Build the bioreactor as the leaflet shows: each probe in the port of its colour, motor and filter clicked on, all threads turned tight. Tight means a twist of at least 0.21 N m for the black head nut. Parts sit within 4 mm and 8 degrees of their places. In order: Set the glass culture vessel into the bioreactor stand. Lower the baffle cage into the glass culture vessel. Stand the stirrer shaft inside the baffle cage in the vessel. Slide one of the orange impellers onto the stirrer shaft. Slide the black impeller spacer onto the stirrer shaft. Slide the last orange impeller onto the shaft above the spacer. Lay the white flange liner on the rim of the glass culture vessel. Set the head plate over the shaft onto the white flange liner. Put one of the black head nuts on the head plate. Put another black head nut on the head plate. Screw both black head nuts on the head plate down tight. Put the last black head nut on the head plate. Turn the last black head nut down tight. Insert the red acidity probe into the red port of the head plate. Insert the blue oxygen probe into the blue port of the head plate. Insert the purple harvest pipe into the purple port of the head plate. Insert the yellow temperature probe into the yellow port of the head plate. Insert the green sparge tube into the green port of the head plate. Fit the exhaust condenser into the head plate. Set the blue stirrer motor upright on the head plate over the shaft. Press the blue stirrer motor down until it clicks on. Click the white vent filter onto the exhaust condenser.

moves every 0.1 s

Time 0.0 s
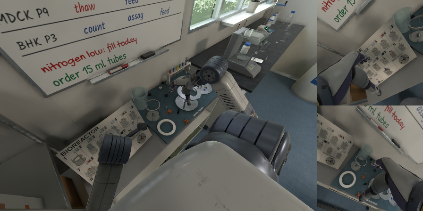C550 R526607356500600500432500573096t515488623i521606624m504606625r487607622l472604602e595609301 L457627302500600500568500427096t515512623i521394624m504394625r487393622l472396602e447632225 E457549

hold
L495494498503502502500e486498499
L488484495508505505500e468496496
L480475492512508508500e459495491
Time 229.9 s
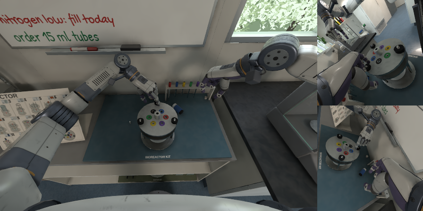C550 R551585338500600501422499563022t515521624i515573626m506544574r490540566l479539560e634545271 L490614351522597488416525547042t515490625i516409625m507457574r490460566l478461559e413587308 E500550

L487500509i500507501e496493502
L490500513i499509500
L495500517i499510500
L502501519i498510500
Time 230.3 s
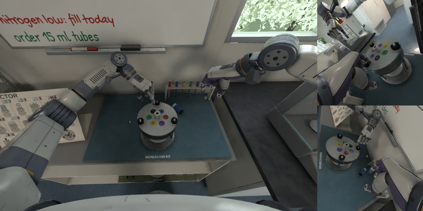C550 R551585338500600501422499563022t515521624i515573626m506544574r490540566l479539560e634545272 L485614354522597487416526548039t515490625i519415626m507457574r490460566l478461559e413585309 E500550

L510501518i497507499
L515501511i497501500
L516500503i498498500
L515499496i499495500
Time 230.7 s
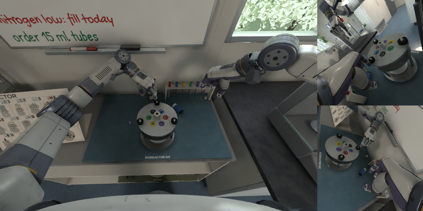C551 R551586338500600501422499563022t515521624i515573626m506544574r490540566l479539560e633545271 L489614358522597487416526547036t515490625i515422625m507457574r490460566l478461559e418583311 E500550

L513499491i500494500
L510500486i500491500
L506500482i501489500
L499500479i502489500
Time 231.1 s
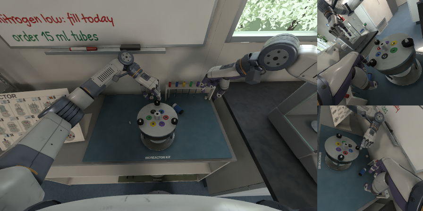C551 R551586337500600500422499563022t515521624i515573626m506544574r490540566l479539560e633545270 L493614355522597488415526546038t515490625i513417625m507457574r490460566l478461559e418585309 E500550

L491499479i503494500
L484499488i503499501
L482500496i502503501
L484501504i501505500
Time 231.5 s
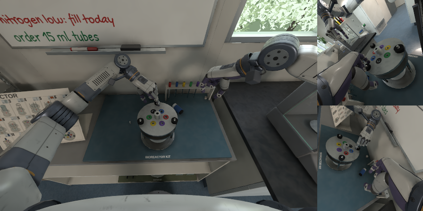C550 R551585338500600501422499563022t515521624i515573626m506544574r490540566l479539560e634545271 L489614351522597488416525547043t515490625i516408625m507457574r490460566l478461559e413587308 E500550

L487500509i499509500
L491500510i499509500
Li499510500
Li498508500
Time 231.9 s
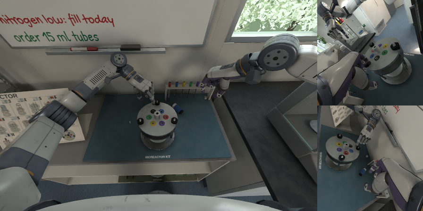C550 R551585338500600501422499563022t515521624i515573626m506544574r490540566l479539560e634545271 L485614353522597487416526548039t515490625i517417626m507457574r490460566l478461559e413586308 E500550

L500501503i498505500
Li497503500
Li498499500
L500499501i499496500
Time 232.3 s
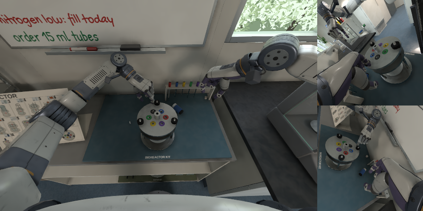C551 R551585338500600501422499563022t515521624i515573626m506544574r490540566l479539560e633545271 L485614353522597487416526547036t515490625i515421625m507457574r490460566l478461559e412586308 E500550

L501499506i500496500
L503499512i500495500
L508500514
L512500511i500496500
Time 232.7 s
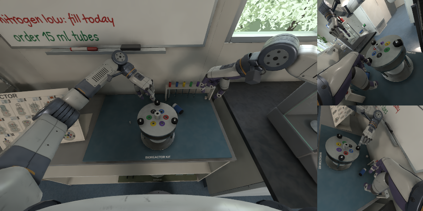C550 R551585338500600501422499563022t515521624i515573626m506544574r490540566l479539560e634545271 L486614356523597488416526547037t515490625i515419626m507457574r490460566l478461559e416584310 E500550

L516500506i500495500e512494507
L517500500
L516500493i499493500
L513500487i499492500
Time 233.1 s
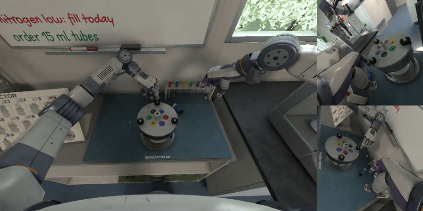C551 R551585338500600501422499563022t515521624i515573626m506544574r490540566l479539560e634545270 L492614358522597488416526547036t515490625i515420625m507457574r490460566l478461559e420583311 E500550

L508501483i500491500
L501500481
L494500483
L488500487i502500500
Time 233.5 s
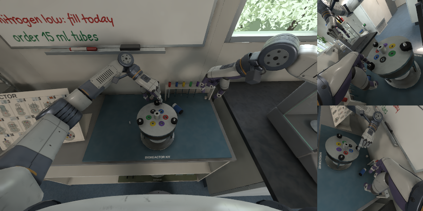C550 R551585338499600501422499563022t515521624i515573626m506544574r490540566l479539560e633545271 L493614353522597488416525547041t515490625i514410625m507457574r490460566l478461559e416585309 E500550

L484501493i502503500
L483501499i502505500
L485500506i501509500
L487500512i500510500
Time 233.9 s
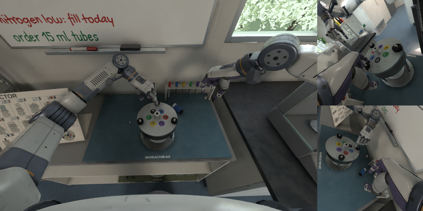C550 R551585338499600501422499563022t515521624i515573626m506544574r490540566l479539560e633545271 L488614351522597488416526548043t515490625i517408625m507457574r490460566l478461559e412586307 E500550

L492500516i499511500
L498500519i499511500
L507501518i498507500
L513501514i497501500
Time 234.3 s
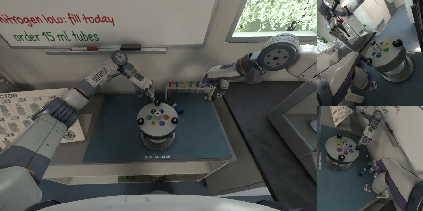C551 R551585338500600501422499563022t515521624i515573626m506544574r490540566l479539560e634545271 L486614357523597487416526548036t515490625i517421625m507457574r490460566l478461559e416584310 E500550

L515500506i498497500
L515499500
L514500493i500495501
L512500489i500493501
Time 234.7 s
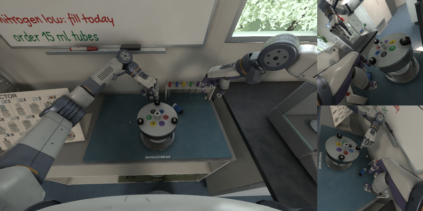C551 R551585338500600501422499563022t515521624i515573626m506544574r490540566l479539560e634545271 L492614358522597488416526547035t515490625i515423625m507457574r490460566l478461559e420584311 E500550

L508500484i500491501
L502500481i501491500e487504494
L494500480i503494500
L487499485
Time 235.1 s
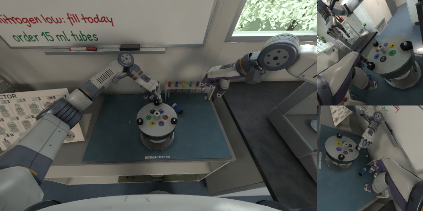C551 R551585338499600501422499563022t515521624i515573626m506544574r490540566l479539560e633545271 L493614353522597488415525547041t515490625i514411625m507457574r490460566l478461559e416585309 E500550

L483500492i503502500
L482501499i502505500
L484501506i501508500
L486500512i500510500
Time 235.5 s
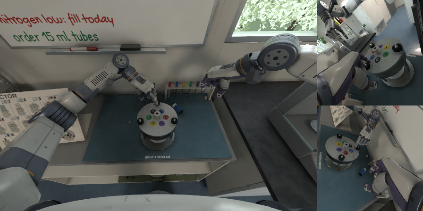C550 R551585338500600501422499563022t515521624i515573626m506544574r490540566l479539560e633545271 L488614351522597487416526548042t515490625i517409625m507457574r490460566l478461559e412586307 E500550

L489500518i499511500
L493500522i497511500
L502501525i496509500
L512501522i498502500
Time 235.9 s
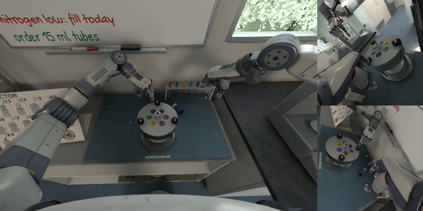C551 R551585338500600501422499563022t515521624i515573626m506544574r490540566l479539560e634545271 L485614358523597487416526548037t515490625i516420625m507457574r490460566l478461559e416583310 E500550

L521500512i499497500
L525499501
L523499490
L518500482
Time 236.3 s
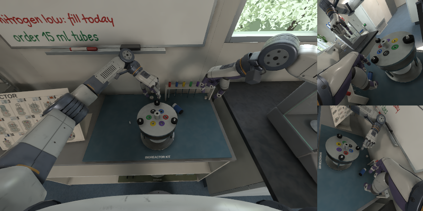C550 R551585338500600501422499563022t515521624i515573626m506544574r490540566l479539560e633545271 L494614360522597487416526547038t515490625i515418625m507457574r490460566l478461559e423583313 E500550

L509501477i500499500e486508492
L501500476
L498500483
L498500491
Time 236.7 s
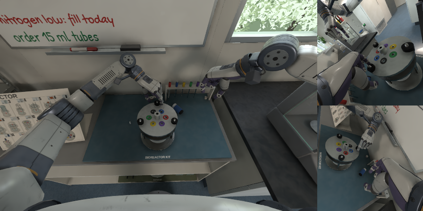C550 R551586338500600501422499563022t515521624i515573626m506544574r490540566l479539560e634545271 L496615352522597488416525548038t515490625i515417625m507457574r490460566l478461559e417586310 E500550

hold
hold
hold
L502498499501496504500t500489500i500511500
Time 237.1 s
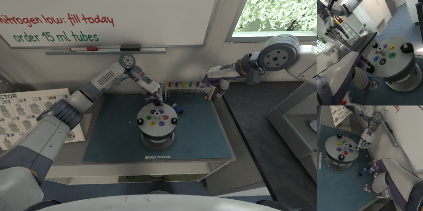C551 R551586338500600501422499563022t515521624i515573626m506544574r490540566l479539560e633545271 L495615351522597488416526547038t515490625i515417625m507457574r490460566l478461559e417586309 E500550

L505497498503492509500
L506496498505490512500t500500499i500501500
L506497498506490512500t500498499i501504499m500500499r500500499
L506497498505490512500t501487497i502515497m500500497r500500497l501500497
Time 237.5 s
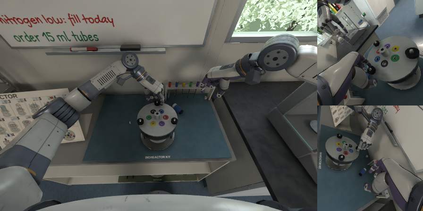C550 R551586338500600501422499563022t515521624i515573626m506544574r490540566l479539560e633545271 L497614351510599495408512538029t515484624i515423625m507457574r490460566l478461559e415584310 E500550

L506497497504487511500t501477496i502523495
L504498498502472508500t499499501i499497501m500500502r500500501l500500501
L500498499501456504500t500502501i500500501m500500502l500500502
L499499499501447501500t500505501i499494501m500500502
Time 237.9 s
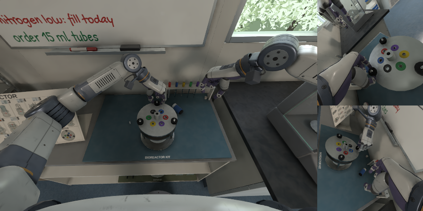C551 R551586338499600501422499563022t515521624i515573626m506544574r490540566l479539560e633545271 L498613350500600499401500514016t514475624i516431625m507457573r490460564l479461558e410582308 E500550

L500499499500445500500m500500501l500500501
L501500499500445499500i499498500
L502500500500445499500t500501500
L501500500500445500500
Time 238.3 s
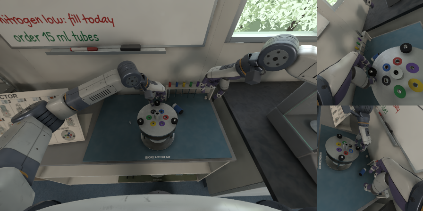C551 R551586338500600501422499563022t515521624i515573626m506544574r490540566l479539560e634545271 L498613350500600499421499438021t515478624i515428625m507457574r490460566l478461560e404583305 E500550

L501500501500444500500
L500501500500443500500e531508512
L500500501500443500500
L500499501500458501500
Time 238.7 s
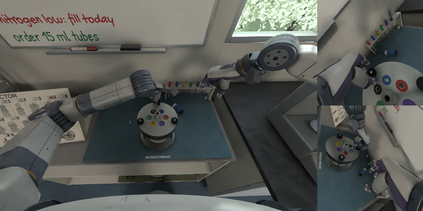C550 R551585338500600501422499563022t515521624i515573626m506544574r490540566l479539560e634545271 L498612350501600500482500402021t515478624i515428625m507457574r490460566l478461560e414586308 E500550

hold
hold
Lt500497500i500503500
Lt500495500i500504500
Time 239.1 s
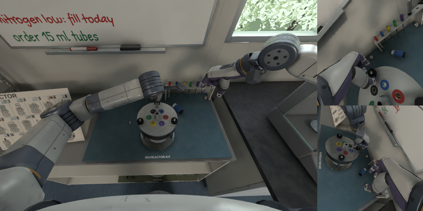C551 R551585338500600501422499563022t515521624i515573626m506544574r490540566l479539560e634545271 L498612350500600500501500400020t515478624i515428625m507457574r490460566l478461560e419587310 E500550

Li500504500
Lt500499500i500504500
L500501500500499500500t500501500i500504500
Li500504500
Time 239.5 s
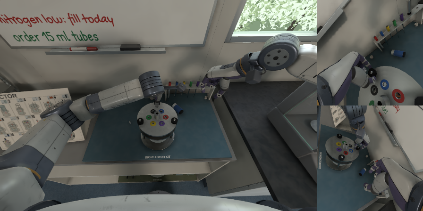C550 R551585338500600501422499563022t515521624i515573626m506544574r490540566l479539560e633545271 L498612350500600500501500400016t514476624i515433625m507457574r490460566l478461560e419587310 E500550

L500501500t501501500i501504500
Li501505500
Lt501493499i501505499
Lt501485497i501513496m500500497r500499498l501500497
Lt502478494i503520492r500500497
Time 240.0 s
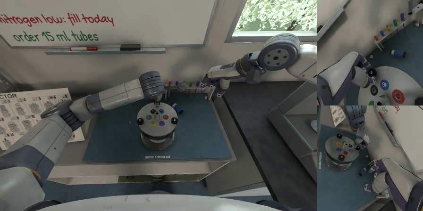C551 R551585338500600501422499563022t515521624i515573626m506544574r490540566l479539560e634545271 L498612350500600500502500400013t515475624i515436625m507457574r490460565l479461559e419587310 E500550

Lm500500497
L500500500500502500500t502478494i504521492m500500497r500500497l501500497
L500499500500518500500m500500497r500500497
L500500500500539500500m500500497
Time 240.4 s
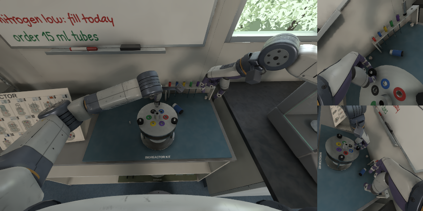C551 R551585338500600501422499563022t515521624i515573626m506544574r490540566l479539560e633545271 L498612350500600499488499401012t516474624i516437625m507457569r490460561l479461555e418587309 E500550

L500500500500554500500m500500497r500500497l500500498e460488488
L500500499500560499500
L501500499500558499500t498479494i503520493m500500497r500499497l500499498
L501500499500557499500e485486498
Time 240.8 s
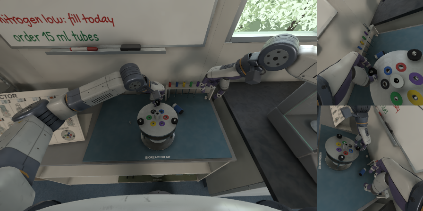C551 R551585338500600501422499563022t515521624i515573626m506544574r490540566l479539560e634545271 L498613350499600500430499429011t521473624i516436625m507457566r490460558l479461553e405582305 E500550

L501500499500556499500t493481493m500500497l500499499
L501500499500556499500
L501499499500547499500t490482494i504522492m500499498r499499499l500499499
L501499498500528499500
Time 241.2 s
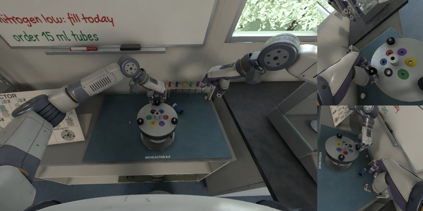C551 R551585338500600501422499563022t515521624i515573626m506544574r490540566l479539560e634545270 L498613350500600500401500490011t525472624i515435626m507456563r490459557l479459552e406579307 E500550

Lt486482494m500499499l500499499
Lt484482494i504523492r500499499
Li504524491
L499500503500503500500t489478492i504526489r500499499
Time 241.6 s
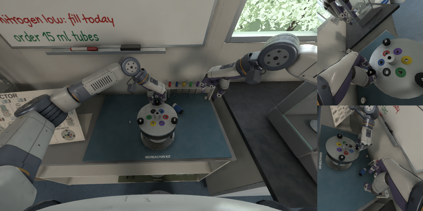C550 R551585338500600501422499563022t515521624i515573626m506544574r490540566l479539560e634545271 L498613350501600500400501499011t520472624i515436625m507455562r490458556l478458551e408579309 E500550

L499500505500521501500t493467485i507537480m500500501r500499500
L499500504500540501500t494463483i508540477
L499499505501537500500t492464483
L499499505501520499500i508540477
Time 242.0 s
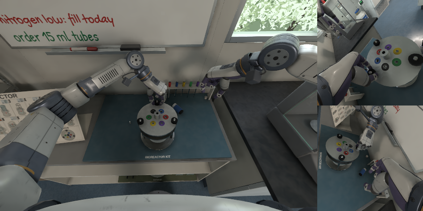C550 R551585338500600501422499563022t515521624i515573626m506544574r490540566l479539560e633545271 L498613349500600499407501537008t526469623i515437625m507455563r490457556l478458551e415579312 E500550

Lt486466484m500499500
Lt484466484
L499499504500501501500
hold
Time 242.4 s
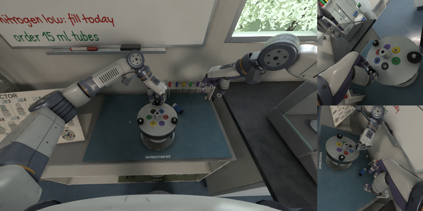C550 R551585338500600501422499563022t515521624i515573626m506544574r490540566l479539560e634545271 L498613350501600499408501539007t527468623i515437625m507455563r490457556l478458551e416579312 E500550

hold
L499499504501491501500
L499499504501483501500t490473488i506532485e486498495
L499499504501484500500t494491498i502512497
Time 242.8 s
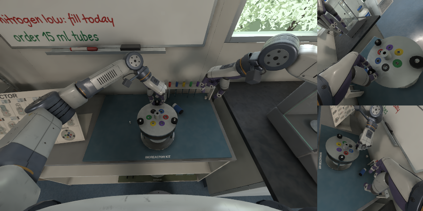C550 R551585338500600501422499563022t515521624i515573626m506544574r490540566l479539560e634545271 L498613349500600499404500526008t525469623i515437625m507455563r490457556l478458551e413579311 E500550

Lt501501500i500499500
Lt502502500i500497500
Lt501504499i500495499
Lt494509500i500492499m500501505r500501502l500502504
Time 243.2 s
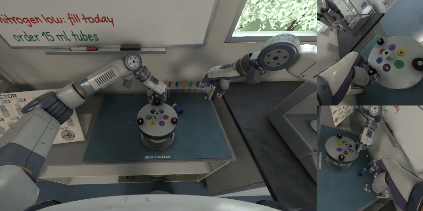C551 R551585338500600501422499563022t515521624i515573626m506544574r490540566l479539560e633545271 L498612350501600500403501523014t528473623i515432625m507455563r490457556l478458551e412578310 E500550

Lt490510501i500493500m500502507r500502506l500501503
Lt489506501i500497501m499502507r500501504l501502506
L500500500500497500500t493501501m499500506l501501504
L500500500499481501500r500500502l500500503
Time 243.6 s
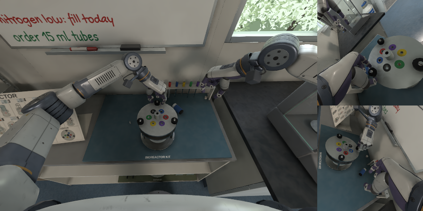C551 R551585338500600501422499563022t515521624i515573626m506544574r490540566l479539560e634545271 L498612350501600500402501522023t516480624i515427626m506457571r490459561l479461557e412578310 E500550

L499501500499462501500m500500502l500500502
L499501499500450500500m500500502r500500502
L499500499501448500500r500500502
L500499499500447500500r500500502l501500501
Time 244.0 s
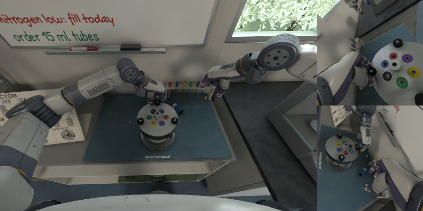C550 R551585338500600501422499563022t515521624i515573626m506544574r490540566l479539560e634545271 L498613350499600500409499458022t516479625i515427626m506457574r490459564l478461559e404578306 E500550

L501499500500450499500r500500502
L501499501500466499500
Lr500501501
Lr500501501
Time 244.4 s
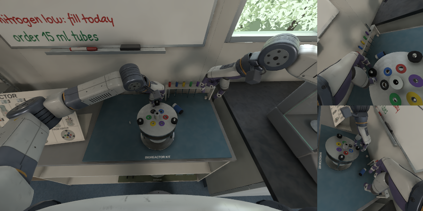C551 R551585338500600501422499563022t515521624i515573626m506544574r490540566l479539560e633545271 L498612350500600500432500427022t516479625i515427626m506456574r490459565l479461559e403579306 E500550

hold
L500500500500500500500
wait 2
L500501499
Lt500494500i500506500
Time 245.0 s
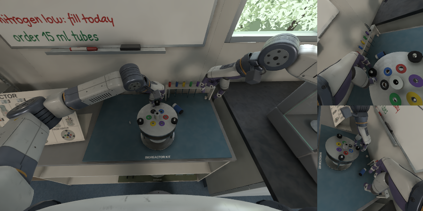C551 R551585338500600501422499563022t515521624i515573626m506544574r490540566l479539560e633545271 L498612350500600500432500427022t516479625i515427626m506456574r490460566l479461559e404579306 E500550

L500501499
Lt500494500i500506500
Lt500495500i500506500
Lt499500500i500507500
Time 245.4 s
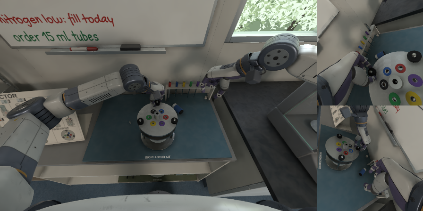C551 R551585338500600501422499563022t515521624i515573626m506544574r490540566l479539560e634545271 L498613350500600500432500427014t515474625i515433626m506456574r490460566l479461559e404580306 E500550

Lt501485495i502516495m500500499r500500499l500500499
Lt503469488i505529487m500500497r500500497l500500497
Lt505458480i507539478
L500499500500503500500i508538480m500500497r500500497
